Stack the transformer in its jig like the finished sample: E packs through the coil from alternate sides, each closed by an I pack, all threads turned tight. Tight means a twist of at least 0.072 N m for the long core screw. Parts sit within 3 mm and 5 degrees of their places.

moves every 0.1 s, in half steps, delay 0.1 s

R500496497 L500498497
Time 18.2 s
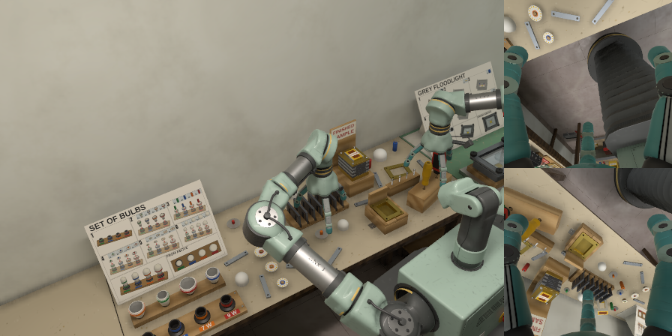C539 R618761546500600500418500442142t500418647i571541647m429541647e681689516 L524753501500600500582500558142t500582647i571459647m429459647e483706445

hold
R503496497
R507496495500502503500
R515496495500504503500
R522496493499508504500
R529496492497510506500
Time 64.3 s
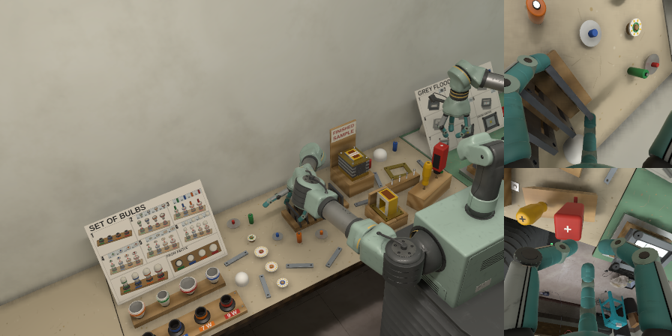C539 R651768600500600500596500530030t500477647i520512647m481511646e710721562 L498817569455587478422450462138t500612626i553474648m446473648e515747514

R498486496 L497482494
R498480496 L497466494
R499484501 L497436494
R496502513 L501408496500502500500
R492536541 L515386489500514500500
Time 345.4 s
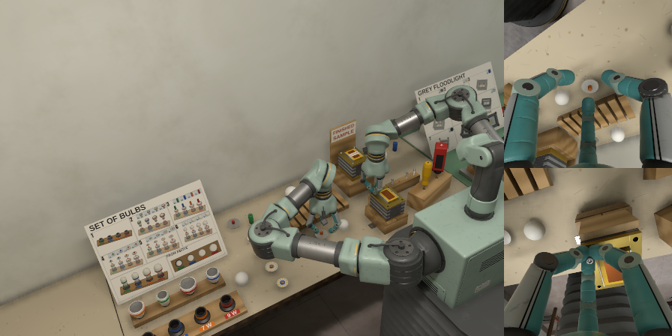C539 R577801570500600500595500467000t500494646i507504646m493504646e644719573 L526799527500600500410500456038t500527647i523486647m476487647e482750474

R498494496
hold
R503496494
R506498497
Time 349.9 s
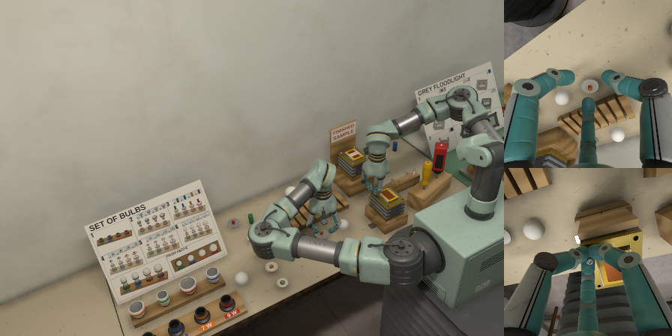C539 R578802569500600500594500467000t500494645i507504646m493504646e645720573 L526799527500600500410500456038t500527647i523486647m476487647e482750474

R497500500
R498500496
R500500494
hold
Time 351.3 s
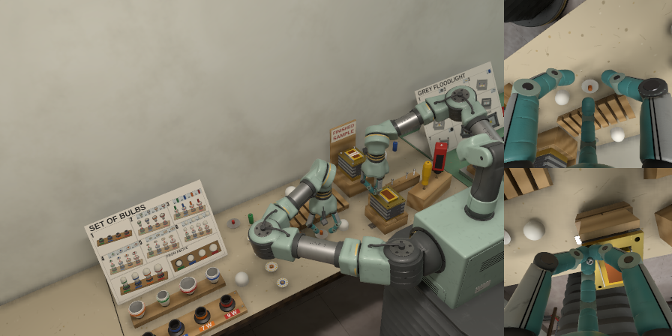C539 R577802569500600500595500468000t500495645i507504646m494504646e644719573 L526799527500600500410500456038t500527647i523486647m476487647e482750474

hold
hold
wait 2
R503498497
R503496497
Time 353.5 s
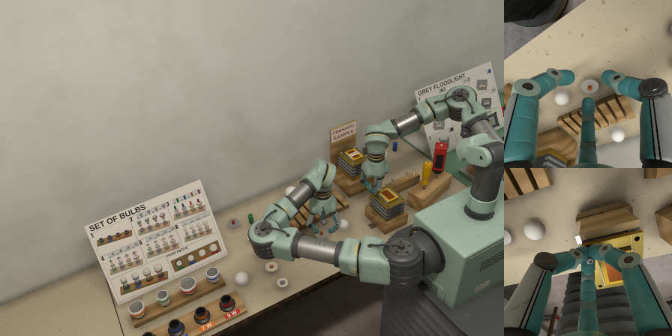C539 R577801569500600500595500467000t500495645i507504646m494504646e644719573 L526799527500600500410500456038t500527647i523486647m476487647e482750474

R503504497
R503498500t500508496i482493488m517494489
hold
R503496500
hold
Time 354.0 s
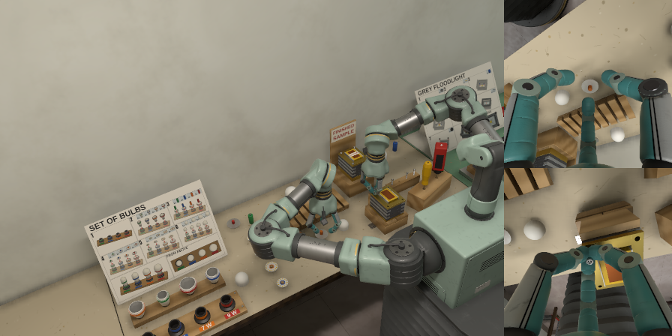C539 R577802569500600500595500468000t500494645i507504646m493504646e644719573 L526799527500600500410500456038t500527647i523486647m476487647e482750474

hold
R503498497
Rt500505498i489496494m511496494
Rt500501499i498499499m502499499
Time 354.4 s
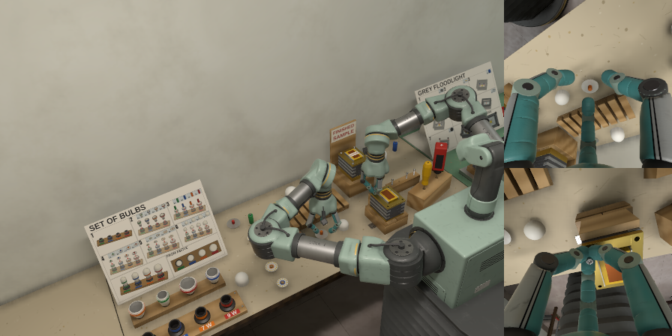C539 R577801569500600500595500468000t500494646i507504646m493504646e644719573 L526799527500600500410500456038t500527647i523487647m476487647e482750474

Rt500499500i501501500m499501500
Rt500497500i502501500m498501500
Rt500496500i503502500m497502500
Rt500493500i505503500m495503500
Rt500491500i507504500m493504500
hold
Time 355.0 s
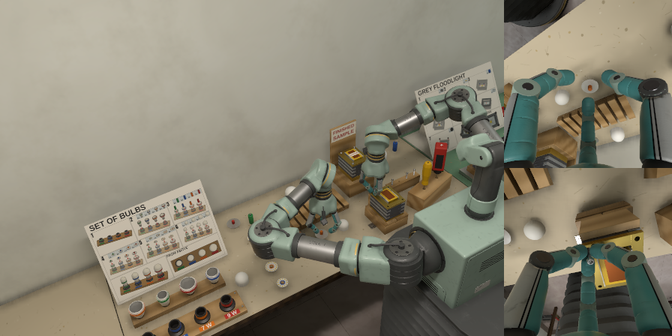C539 R577802569500600500595500468010t500488646i511507646m489507646e644719573 L526799527500600500410500456038t500527647i523487647m476487647e482750474

Rt500495500
Rt500498501
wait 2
R504492498
R504484498
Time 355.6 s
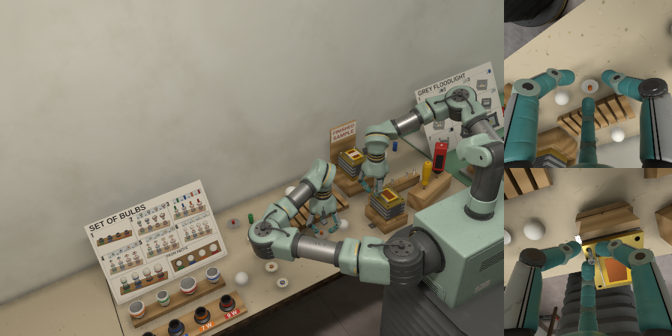C539 R577802569500600500595500468021t500482647i516509646m484509646e644719573 L526799527500600500410500456038t500527647i523486647m476487647e482750474

R504472498
R501466499
R501466499
hold
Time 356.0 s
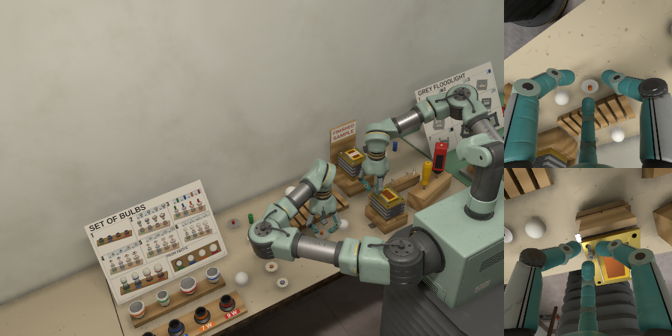C539 R577798569500600500595500468021t500482647i516510646m484509646e644717572 L526799527500600500410500456038t500527647i523486647m476487647e482750474

hold
hold
hold
R504484498
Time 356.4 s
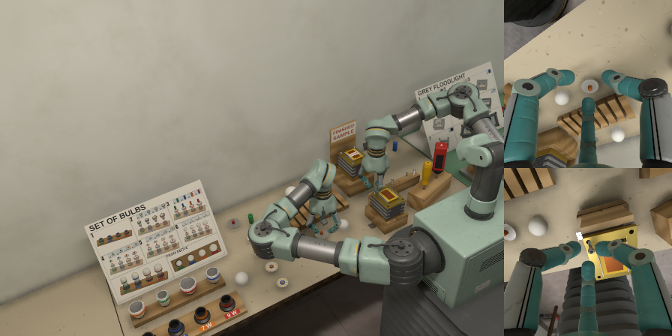C539 R577796569500600500595500468021t500482647i516510646m484509646e645716572 L526799527500600500410500456038t500527647i523486647m476487647e482750474

R506470500
R516450515501496501500
R531442534501492501500
R557462568501484501500
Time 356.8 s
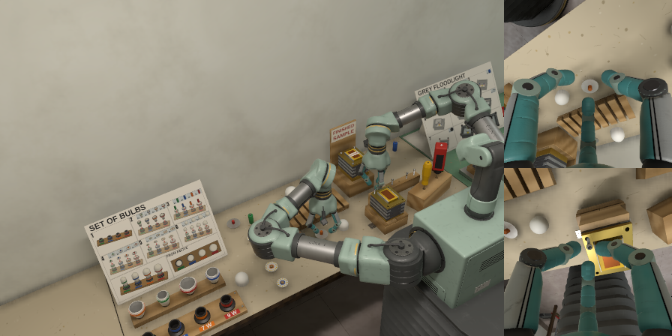C539 R578791571500600500595500469021t500482647i516509646m484509646e647713571 L526799527500600500410500456038t500527647i523486647m476487647e482750474

R582500597500476500500
R602548620500470500500
R608588628500468500500
R599610617500472500500
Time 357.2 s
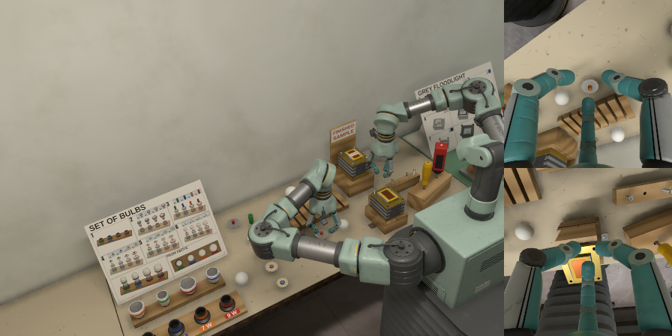C539 R591794587499600500598501482021t500482647i516510646m484509646e658716574 L526799527500600500410500456038t500527647i523486647m476487647e482750474

R584614595500476500500
R557596563t500499500
R534572534501490499500
R515542513
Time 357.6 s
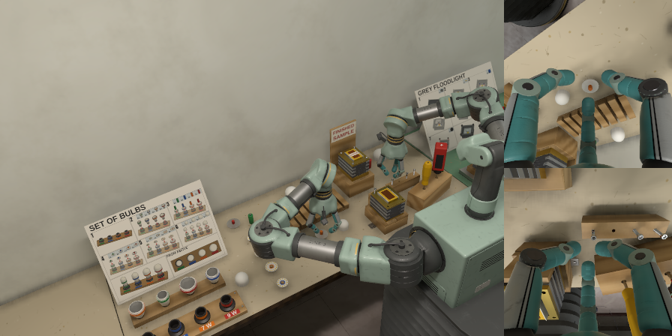C539 R601810599500600499600500492022t500481647i516510646m484509646e664726576 L526799527500600500410500456038t500527647i523486647m476487647e482750474

hold
hold
hold
hold
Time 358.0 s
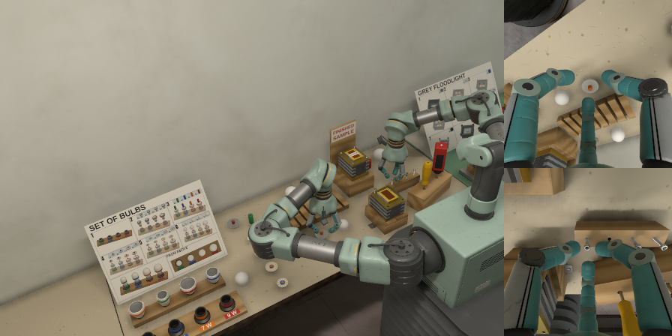C539 R602813600500600500600500493022t500481647i516510646m484509646e664728577 L526799527500600500410500456038t500527647i523486647m476487647e482750474

hold
hold
R500498497
R498498496
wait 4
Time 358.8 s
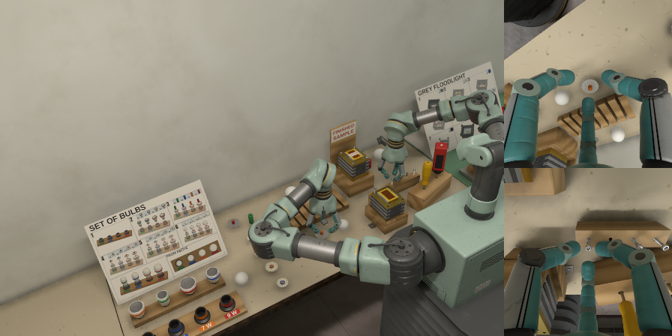C539 R602813600500600500600500493022t500481647i516510646m484509646e664728577 L526799527500600500410500456038t500527647i523486647m476487647e482750474

R503510497
R503524497
R503536497
R501538499
R501528499
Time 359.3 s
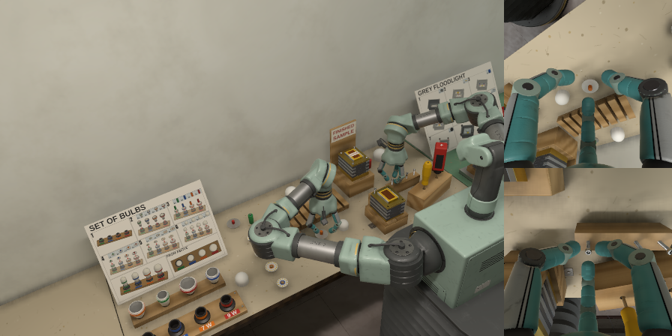C539 R602817599500600500600500493022t500481647i516510646m484509646e663731577 L526799527500600500410500456038t500527647i523487647m476487647e482750474

hold
hold
hold
hold
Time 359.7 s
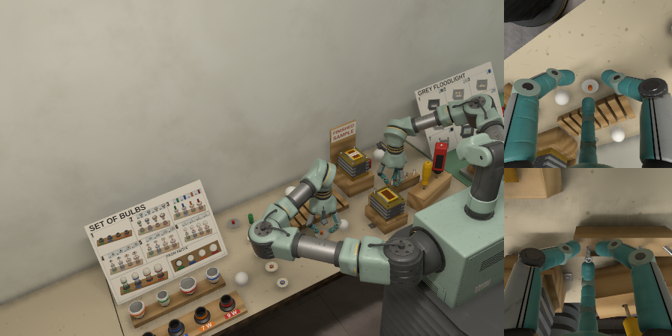C539 R602819600500600500600500493022t500481647i516510646m484509646e663732577 L526799527500600500410500456038t500527647i523486647m476487647e482750474

Rt500505500i497498500m503498500
Rm504498500
Rt500506500i496498500m504498500
Rt500505500i496498500m504498500
Rt500505500i496498500m504497500
